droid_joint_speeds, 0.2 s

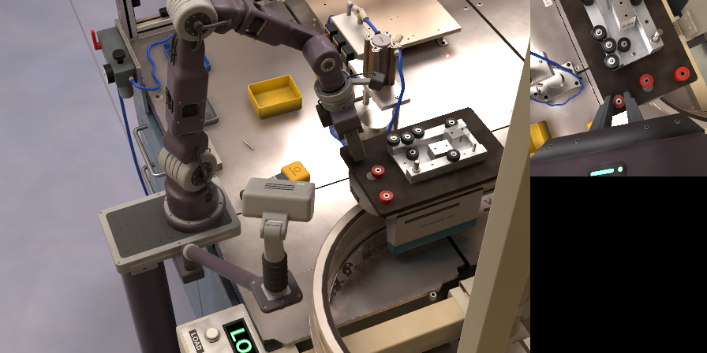R joints -21 3 -24 124 -1 37 10, 435 -66 208, 28 -5 -96, -20 -98 -1, 24. Camera -138 -1146 1457, 22 64 -74, 93 -37 -4

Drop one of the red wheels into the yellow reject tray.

[-0.09, -0.18, 0.05, -0.15, -0.16, 0.32, 0.22, 1.00]
